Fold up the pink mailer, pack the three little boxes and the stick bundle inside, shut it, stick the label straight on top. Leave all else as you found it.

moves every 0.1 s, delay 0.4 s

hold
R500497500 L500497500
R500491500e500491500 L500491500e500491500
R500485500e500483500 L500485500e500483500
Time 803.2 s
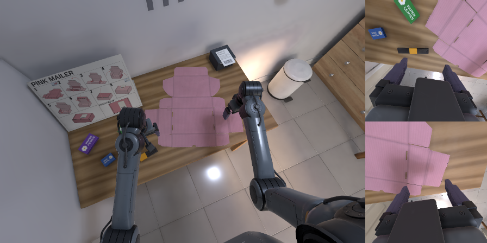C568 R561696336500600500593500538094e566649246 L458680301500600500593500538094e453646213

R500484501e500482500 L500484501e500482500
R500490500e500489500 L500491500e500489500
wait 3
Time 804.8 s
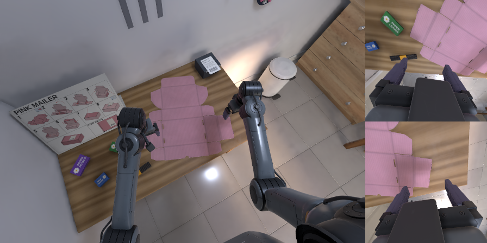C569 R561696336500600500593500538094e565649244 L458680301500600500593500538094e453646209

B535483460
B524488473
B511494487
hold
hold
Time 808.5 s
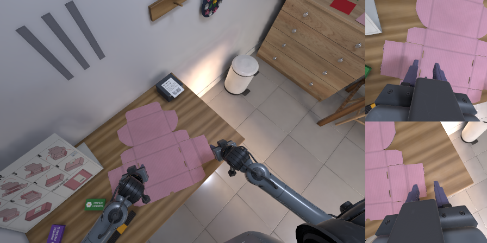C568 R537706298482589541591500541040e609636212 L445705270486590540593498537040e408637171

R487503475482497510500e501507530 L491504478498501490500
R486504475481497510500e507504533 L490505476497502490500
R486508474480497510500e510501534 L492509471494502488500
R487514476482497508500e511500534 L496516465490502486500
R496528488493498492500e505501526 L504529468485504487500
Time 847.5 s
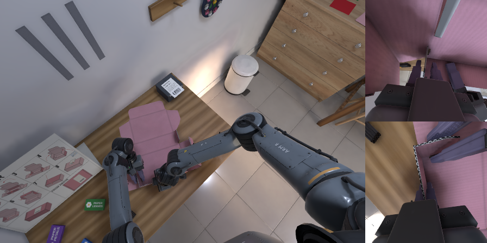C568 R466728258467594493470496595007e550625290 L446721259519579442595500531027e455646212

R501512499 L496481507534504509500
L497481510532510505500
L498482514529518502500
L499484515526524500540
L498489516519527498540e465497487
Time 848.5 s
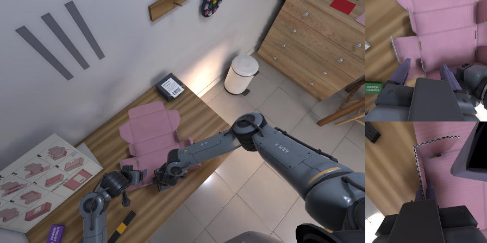C568 R466728258466594493470496595007e550625290 L444706269509595528599494489085e443649169

L488500528496533509500
L488501528494532511500
L488503525492530512500e466473559
L487505522491527512500e464465558
L484508516491521511500e481471547
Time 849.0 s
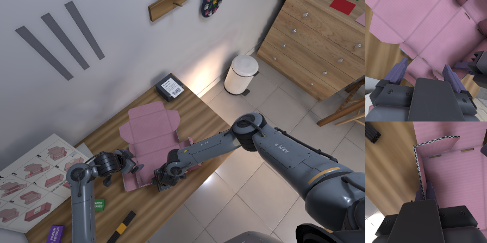C568 R466728258466594493470497595007e550625290 L440706284516596521573502432094e432648192

L491513510494512507500e497485527
L497521505497505503500
L499534501
L499535500
L499520498
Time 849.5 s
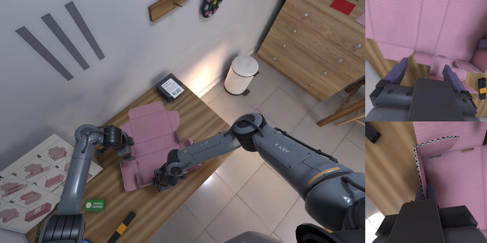C568 R466728258466594493470497595007e550625290 L433709296501600501531501405094e417634221

L499505499
hold
hold
L500500493500499500500
L500500488500498500500
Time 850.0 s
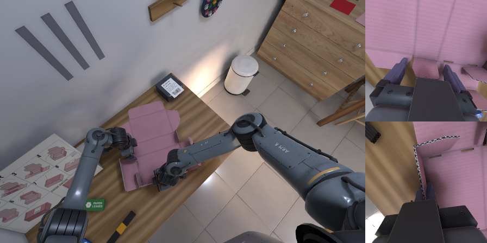C568 R466728258466594493470497595007e550625290 L433722297500600499529499404094e419633225

L501499488500498500500
L502497491
L502493491
L503490487
L506488483
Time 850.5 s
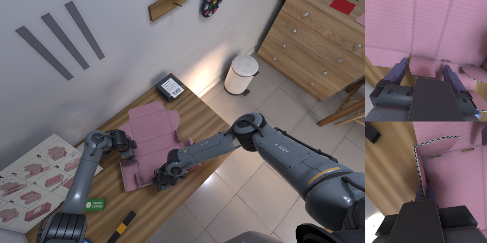C568 R466728258466594493470497595007e550625290 L433722294500600500531500405094e418635222

L507489480
L505495483
L503501489
hold
hold
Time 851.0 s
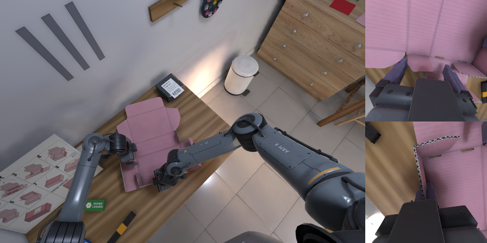C568 R466728258466594492470497595007e550625290 L435716290500600501531502405094e417637217

L502501489
L504499484
L507499479e496501492
L509499475e480491495
L510501472e475488496
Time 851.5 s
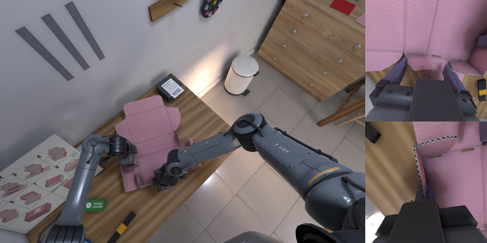C568 R466728258466594492470497595007e550625290 L436714287500600502531502405094e417638214

L508504472e482492494
L507506477e490496495
L505508483e495498498
hold
hold
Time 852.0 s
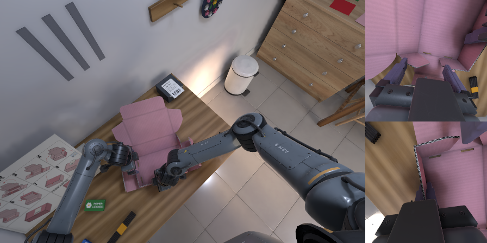C568 R466728258466594492470497595007e550625290 L439711278499600503531503405094e408635210

hold
L501508494495501498472e501498509
L501508493493501498500e500495513
L502510488e499496509
L505512483495500498500e498498501
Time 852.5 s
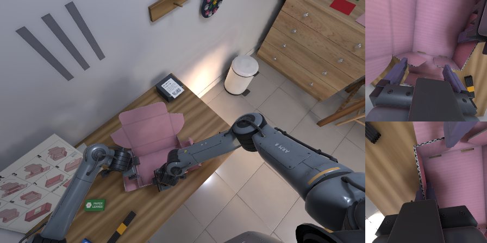C568 R466728258466594492470497595007e550625290 L440711275499600503531503405094e406634209

L504511484e498499499
R502511499 L503509488e497498499
R502507500499500499500 L501508492500500500500e495498497
R502503500499499499523 L501507494502500501500e494498494
Le496498496
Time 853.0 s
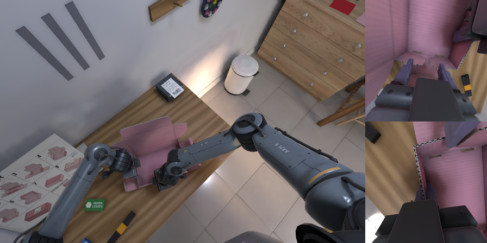C568 R466728258466594493470497595007e550625290 L441713272500600499531499405066e405632210

R502502500 L501506495
R501502500500500500500 L501506495499500500500
hold
hold
R502497498
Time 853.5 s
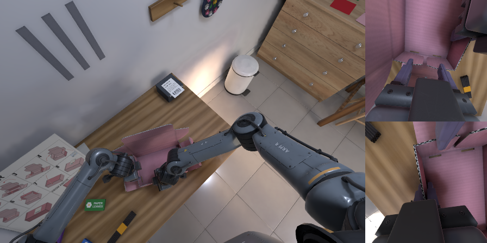C568 R466728259467594492469498595026e550625290 L442713270500600501531501405066e402631208

R506483499
R511467501500500499528
R520457502502500496500e515481520
R529455500502502494500e514480519
R538469499500507494500e523487512
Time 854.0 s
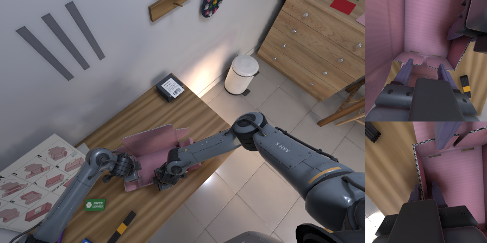C568 R466727258467594492469498595030e551625290 L442713270500600501531501405066e402631209

R547487497497514495500e535496505
R555497494493525495500e548502498
R560499494490534495500e558502493
R560500497489538495500e562498490
R556500501489538496500e562493487
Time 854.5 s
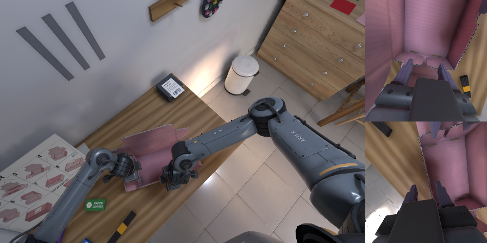C568 R481707259473596495476498597056e560617299 L442714270500600501531501405066e402631208

R550502508488536499500e562486485
R545505516488535501500e561480483
R542508525487536505500e558476479
R537511531487537509500
R530514537488534511500
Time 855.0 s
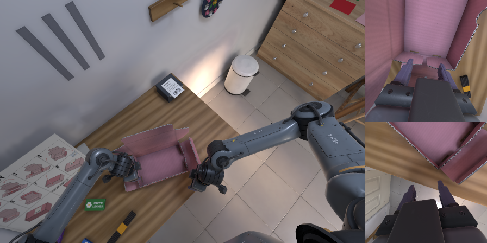C568 R514707260476597492547519586058e598614293 L442713270500600501531501405066e402631209

R520514539490529512500
R506513539493519511500
R495513540496509509500
R484512546497503508500
R481510549497500507500e476511516
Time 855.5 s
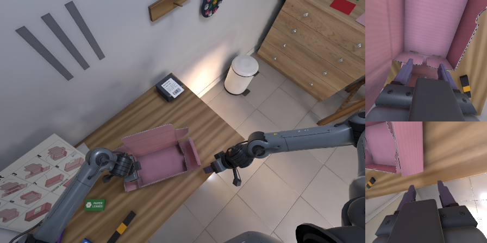C568 R532712278455589492582544535058e622603283 L442713270500600501531501405066e402631209

R487505532e482506512
R496502510500500501500e494502504
hold
hold
hold
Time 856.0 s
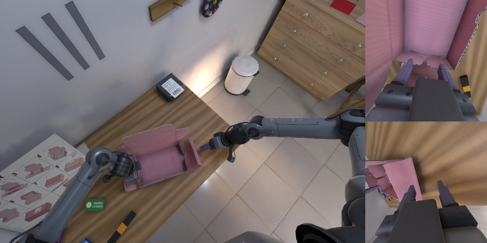C568 R526717300443582490578557526058e616607286 L442713270500600501531501405066e402631209

hold
hold
R501501498
hold
R501501498
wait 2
R481501492501501501500
R461501485503502501500 L502506495498500499500e498497503
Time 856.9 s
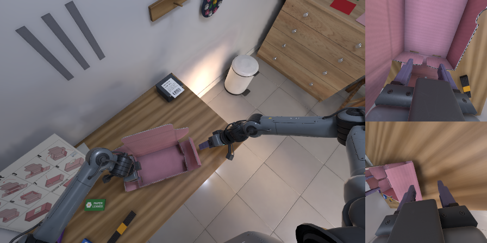C568 R525718300443582491578557526058e615607287 L442713270500600501531501405066e402631209

R454499482503503501500 Le497495506
R459495484503503501500 L501507495498500499500
R465491486504502501500
R469489488504502501500
R476489491504503501500e491505502
R482490492503503501492
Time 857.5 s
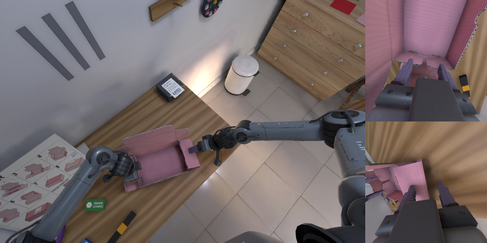C568 R508717294441581496578557525058e608614287 L442713269501600499531499405065e401629211

R485491493504502500500
R488494494505502497487 L502506496499500500500
R493500496508503491500
R498505498510503485486
R500508498511503483500
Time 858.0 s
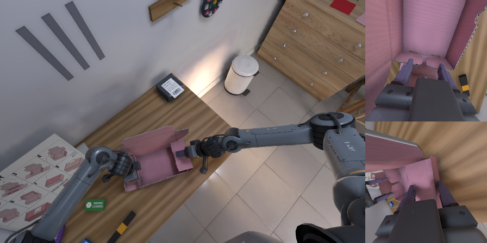C568 R496712290441580505578557526059e604617288 L442713269501600498531498405066e401629211

R501510498512502483496
R501512498513502485500e472512501
R500514498513502489500e473510501
R501515498511502493500e478506502
R502515498510501496497e480503503
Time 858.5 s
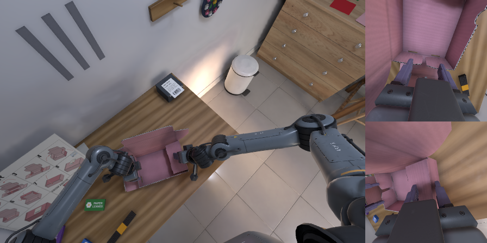C568 R494713289460589522590533529042e595621288 L442713269501600498531498405066e401629211

R503515499510501497500e480502504
R503515499509501496500e478502503
R503513499508500496497
R504511500508500496462
R506507504505500496500
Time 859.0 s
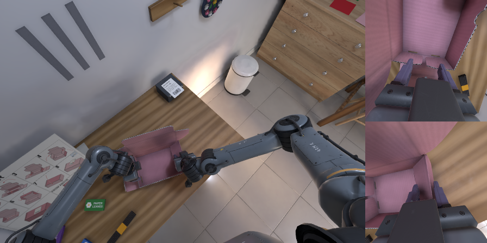C568 R494720289475587543594511531039e582626289 L442713269501600498531498405066e401629211

R504505506502500497500
R500504505
R501504504
R501508503
R501511503501501499496
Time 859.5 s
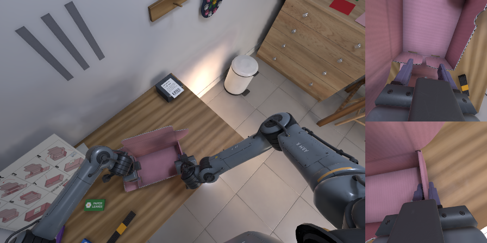C568 R496724291481582554595501532015e573626291 L442714269501600498531498405065e401629211

R501512503
R500513502
R500516502
R500517502
R500517502
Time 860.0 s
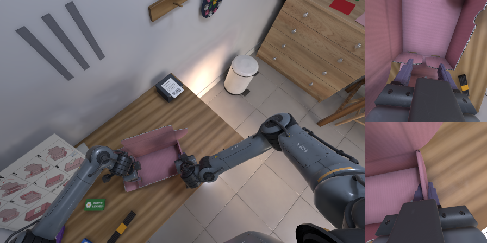C568 R496725291482582554595500531013e573626290 L442714269501600498531498405065e401629211

R500517502501500500500
R500510502
R500503502
R500502502
hold
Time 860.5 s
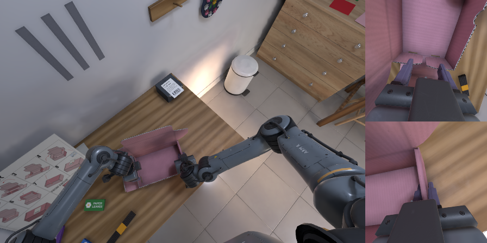C568 R496727291483583553595500531014e573628289 L442714269501600498531498405065e401629211

hold
R500502502503500501490 L499482495501498501493e486486505
L497461493502494501500e473471510
L488461492502481501500e469465507
L480474486500469500500e469464499
L475487485500463499500e470465494
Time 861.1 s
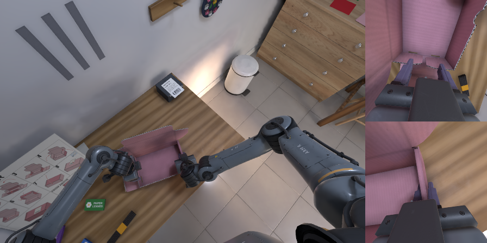C568 R496727291483583552595500531014e574628289 L442713269501600498531498405065e401629211

L473495488500462498500e473467490
L472500490500461495500e479477480
L471502492500460493500
L471505493500459490500
L472506496502459488500
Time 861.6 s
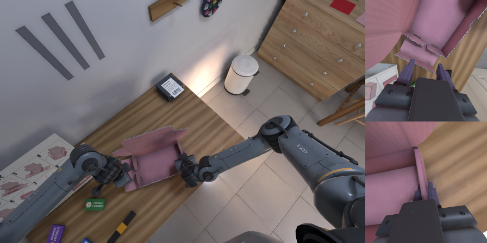C568 R496727291482583553595500532013e574627289 L433698262500600501572500431058e383608211

L474507498503462486500
L478509499503468485500
L484511502504476484500
L491516506506484482500
L496532509507492479500
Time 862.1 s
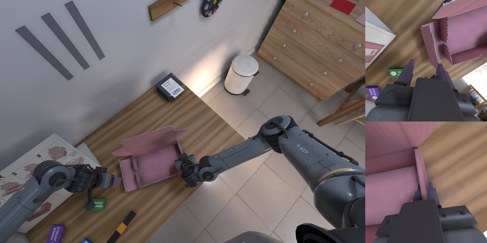C568 R496727291482583553595500532013e574627289 L418700259515599507599485500058e375603192

L501547510508498478500
L520536513508499486500
L538515514506498496500
L545501515504498501500
L542495514503498502500
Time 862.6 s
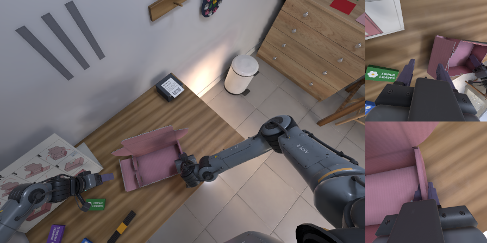C568 R496727291482583553595500532013e574627289 L412709261540589522584455530058e376605185

L538491513504498501500
L532489511504498501500
L526489508503497501500
L520489507504497502492
L516491505503498503500
